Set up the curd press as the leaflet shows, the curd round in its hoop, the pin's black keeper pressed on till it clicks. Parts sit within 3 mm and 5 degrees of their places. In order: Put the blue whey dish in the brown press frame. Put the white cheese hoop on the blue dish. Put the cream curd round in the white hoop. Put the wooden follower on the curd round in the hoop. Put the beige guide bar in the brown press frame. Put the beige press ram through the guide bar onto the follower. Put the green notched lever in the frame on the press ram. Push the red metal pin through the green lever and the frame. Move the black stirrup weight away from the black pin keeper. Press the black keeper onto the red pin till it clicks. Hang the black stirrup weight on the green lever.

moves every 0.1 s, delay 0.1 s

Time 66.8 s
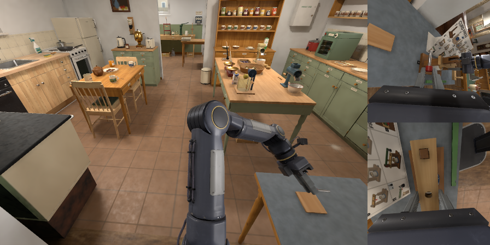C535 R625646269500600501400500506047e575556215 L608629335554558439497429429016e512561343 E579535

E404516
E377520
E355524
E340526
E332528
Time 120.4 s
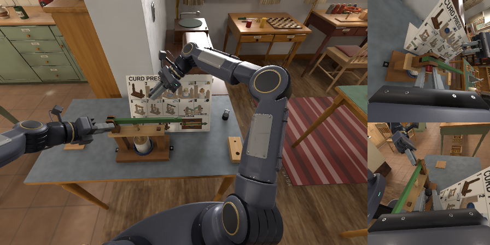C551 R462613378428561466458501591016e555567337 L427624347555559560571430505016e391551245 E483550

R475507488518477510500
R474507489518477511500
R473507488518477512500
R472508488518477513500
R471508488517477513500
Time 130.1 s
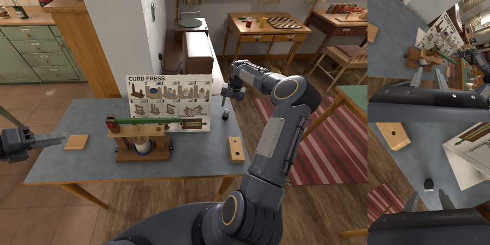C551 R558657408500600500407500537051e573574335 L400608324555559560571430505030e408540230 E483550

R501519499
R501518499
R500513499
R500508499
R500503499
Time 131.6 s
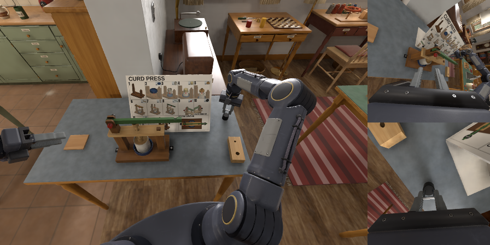C551 R558667408500600500407500538027e573577337 L400608324555559560571430505030e408540230 E483550

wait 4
R500494499
R499486499
R497473497501503500500
R493463492500506500500
R484459483500511500500
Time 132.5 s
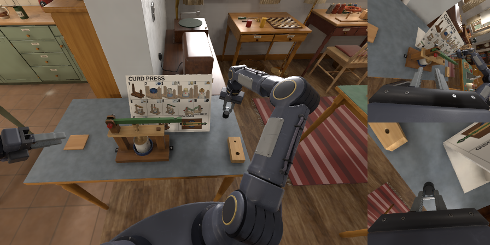C551 R557660407500600501409500540027e573575335 L400608323555559560571430505030e408540230 E483550

R475462474500515500500
R469466469500518500500
R467470467500520500500
R467474466500521500500
R466476465499522501500
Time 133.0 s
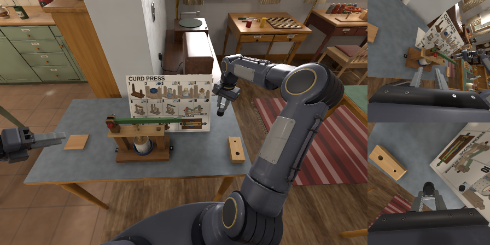C551 R543642393501600501425500566027e569558324 L400608324555559560571430505030e408540230 E483550

R465476463499524501500
R464477463500524500500
R463478464500523500500
R463480465499522500500
R463481467499522500500
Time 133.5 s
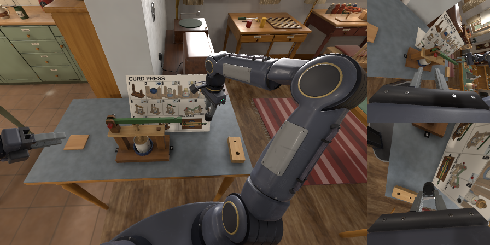C551 R524630374500600501458500591027e563547312 L400608324555559560571430505030e409540230 E483550

R461482468500521500500
R459484470500518500500
R460488473500515501500
R467494482500512501500
R478499491500507500500e493503508
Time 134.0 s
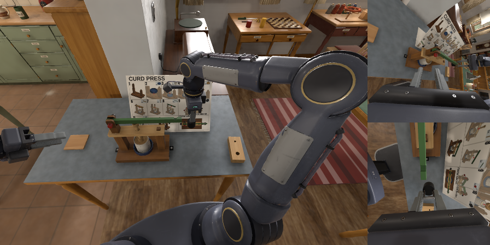C551 R504623359500600500490500600027e558542306 L400608324555559560571430505030e409540230 E483550

R488500496500503500500
L501499499
hold
hold
hold
hold
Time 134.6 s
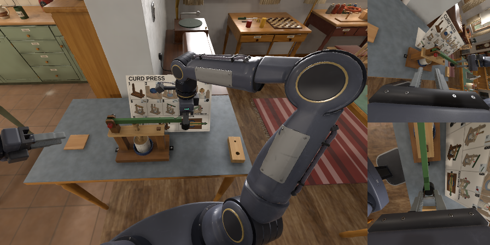C551 R499623357500600500495500600027e556542308 L400608324555559560571430505030e409540230 E483550

R501499500
R502499500
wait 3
R499499498
R497499498499500500500
R493498497
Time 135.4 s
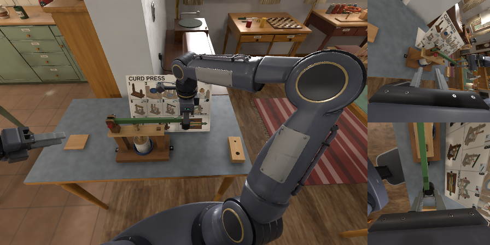C551 R499623358500600500495500600027e556542308 L400608324555559560571430505030e409540230 E483550

R490498497
R487498498500501500500
R486499500
R489499501
R493499501
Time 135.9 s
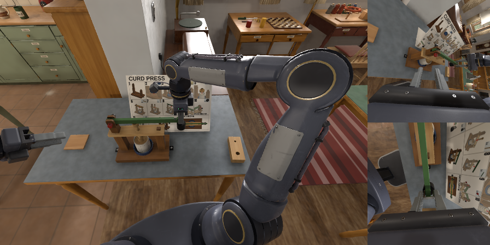C551 R494623357501600499496501600027e553543311 L400608324555559560571430505030e409540230 E483550

R495499501
R495499501
R496499501
R498499500
R499499499
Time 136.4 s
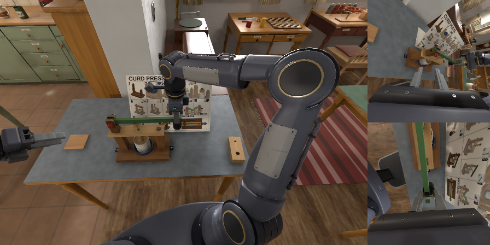C551 R490623358500600499496501600027e551544313 L400608324555559560571430505030e409540230 E483550

R499500498
R499501497
R499502496
R499504497
R500506498
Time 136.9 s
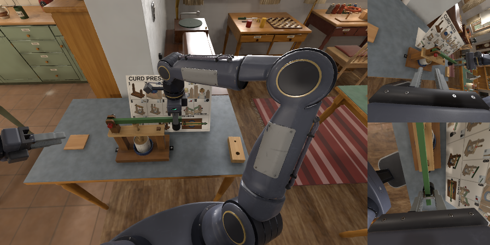C551 R489624357500600499496501600027e550544313 L400608324555559560571430505030e409540230 E483550

R501505499
R501503499
hold
hold
hold
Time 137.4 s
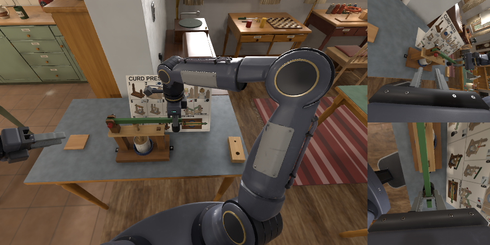C551 R489627357500600499496501600027e550545314 L400608324555559560571430505030e409540230 E483550

R501501499500500500515
R501500499500500500513
hold
hold
hold
hold
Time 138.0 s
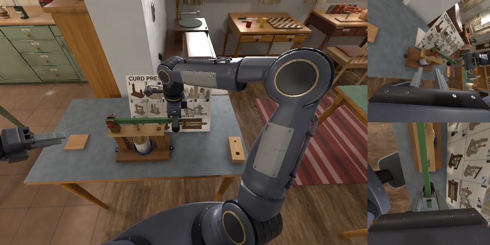C551 R489627357500600499496501600040e550545314 L400608324555559560571429505030e409540230 E483550

R501497499
R501493499
R501485499
R501477499
R505468500
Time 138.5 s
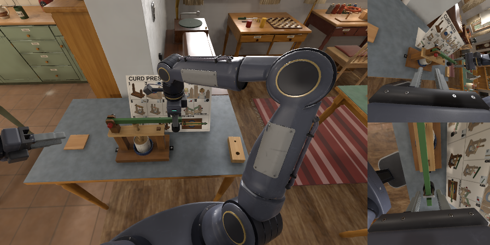C551 R489624357501600499496501600040e550544313 L400608324555559560571429505030e409540230 E483550

R514460502
R524458503
R532460503
R531468503
R523476503
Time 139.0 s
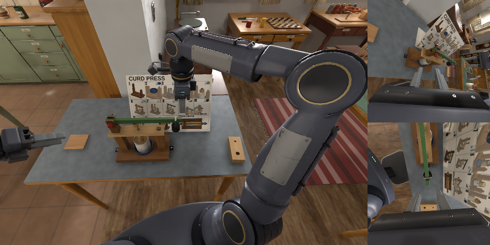C551 R497605358500600499496501600040e555541306 L400608324555559560571429505030e409540230 E483550

R512487501
R505494500
hold
hold
hold
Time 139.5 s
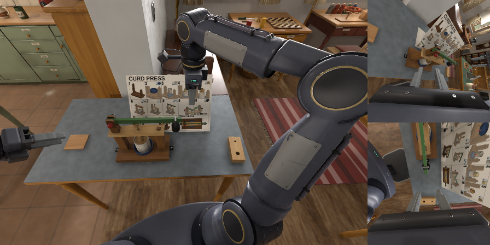C551 R504598359500600499496501600040e558540303 L400608324555559560571429505030e409540230 E483550

hold
hold
hold
hold
hold
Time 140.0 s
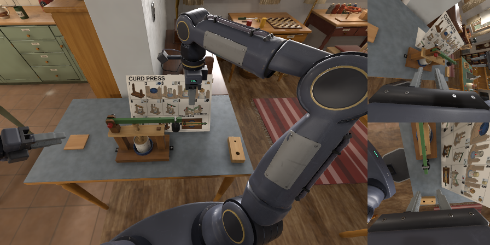C551 R504598359500600499496501600040e557540303 L400608324555559560571430505030e409540230 E483550

hold
hold
hold
hold
hold
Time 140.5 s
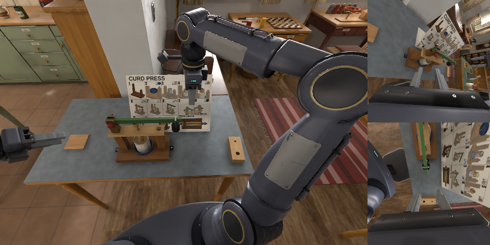C551 R504598359500600499496501600040e557540303 L400608324555559560571430505030e409540230 E483550

done
